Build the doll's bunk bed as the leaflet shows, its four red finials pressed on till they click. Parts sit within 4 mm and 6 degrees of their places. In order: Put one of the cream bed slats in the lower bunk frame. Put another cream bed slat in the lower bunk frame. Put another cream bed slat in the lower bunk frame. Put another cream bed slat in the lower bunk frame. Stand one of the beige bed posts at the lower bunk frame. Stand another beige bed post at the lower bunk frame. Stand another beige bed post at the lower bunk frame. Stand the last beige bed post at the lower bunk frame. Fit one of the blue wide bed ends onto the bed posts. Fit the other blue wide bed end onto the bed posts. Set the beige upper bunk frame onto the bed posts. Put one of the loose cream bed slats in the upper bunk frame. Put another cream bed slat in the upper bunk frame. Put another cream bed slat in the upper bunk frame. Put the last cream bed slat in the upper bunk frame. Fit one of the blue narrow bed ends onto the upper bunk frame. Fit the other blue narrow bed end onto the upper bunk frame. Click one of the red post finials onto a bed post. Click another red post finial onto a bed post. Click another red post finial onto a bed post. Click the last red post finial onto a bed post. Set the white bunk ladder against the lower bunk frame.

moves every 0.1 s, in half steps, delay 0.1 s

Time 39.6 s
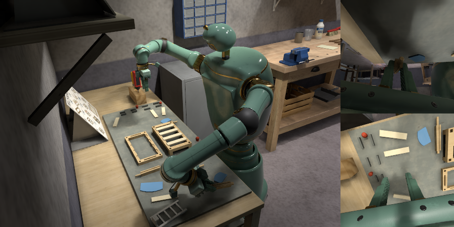C529 R456642584500600500542500409036e483595651 L531675420566570529485475596015e557609426

L481474581555558524500
L481474581557560526500
L483476579557558526500
L481476581557558526500
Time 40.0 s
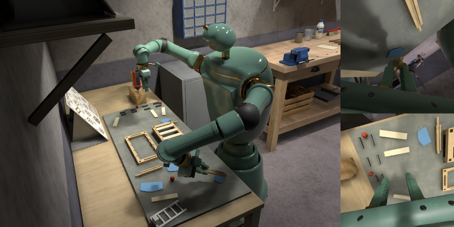C529 R456642584500600500542500409036e483595651 L526670438565570528533440573015e558605427

L481476581555558524500
L481474581557560526500
L481474581557560526500
L481476581555560526500
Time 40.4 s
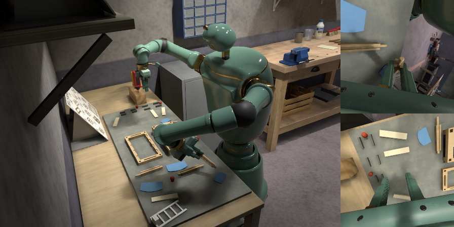C529 R456642584500600500542500409036e483595651 L522664455565571528568430520015e555603429

L483476581555560526500
L483476581555560526500
L483476579555558524500
L481474581557560524500
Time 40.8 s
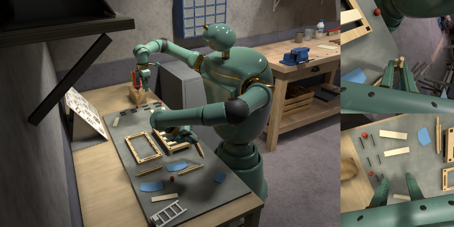C529 R456642584500600500542500409036e483595651 L518659473564572528576449459015e549602432

L483476581555560524500
L485480575551556524500
L484484567547550522500
L490494546533534515500
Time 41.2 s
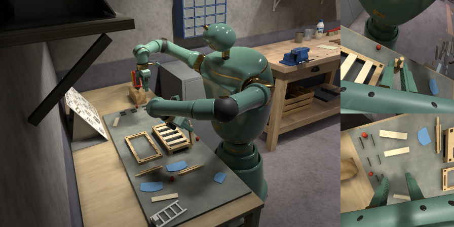C529 R456642584500600500542500409036e483595651 L514654489563572528552487416015e542603438

L495504526518518507500
L498504510508508504500
hold
hold
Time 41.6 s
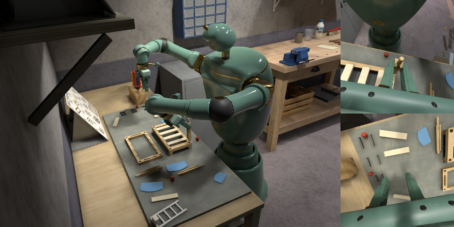C529 R456642584500600500542500409036e483595651 L513655494563572529541501409015e538604441

L502500500
hold
L502502500
L502504500498498500500
L500506500
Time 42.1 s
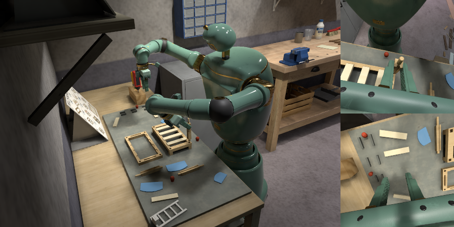C529 R456642584500600500542500409036e483595651 L513655494563572529541500409015e538605441

L500506500
L502506500
L502508500
L502510500
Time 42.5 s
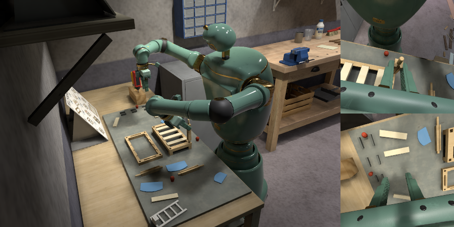C529 R456642584500600500542500409036e483595651 L513657494563572529542500409015e538605441

L500510500
L502514500
L502512500
L502510500
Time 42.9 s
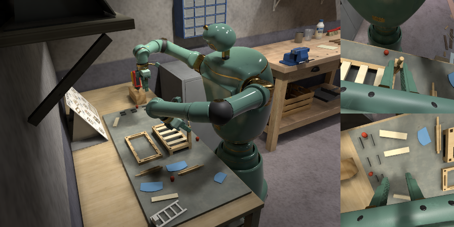C529 R456642584500600500542500409036e483595651 L513660494563572529542500409015e538607440

L500508500
L500506500
hold
hold
L500500500500500500500
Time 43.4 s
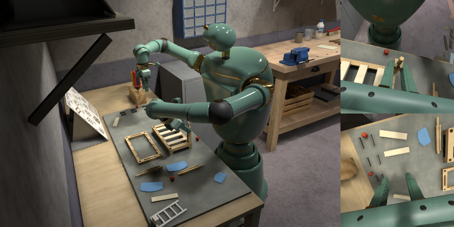C529 R456642584500600500542500409036e483595651 L513660494563572529542499409015e538608441

hold
hold
hold
L502498500500500500500
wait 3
L500500500500500500517
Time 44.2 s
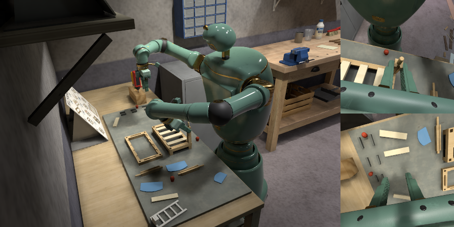C529 R456642584500600500542500409036e483595651 L513660494563572529542500409015e538608441

hold
hold
hold
L502496500
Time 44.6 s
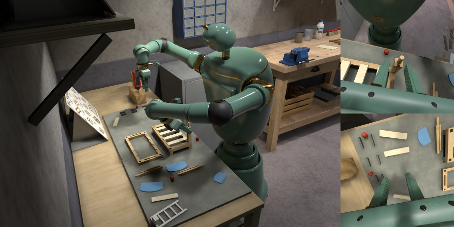C529 R456642584500600500542500409036e483595651 L513660494563572529542500409032e538608441

L498490498498500502500
L492484494
L475484481496500508500
L457492464493500516500
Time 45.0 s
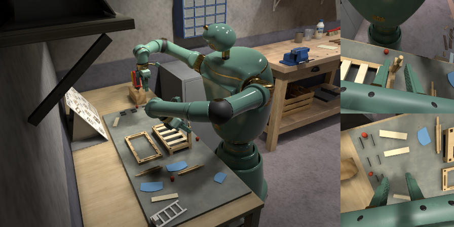C529 R456642584500600500542500409036e483595651 L512658494563572529542499409032e538606441

L440514444487500529500
L425534431483500537500
L419542423481500541500
L417544421480502543500
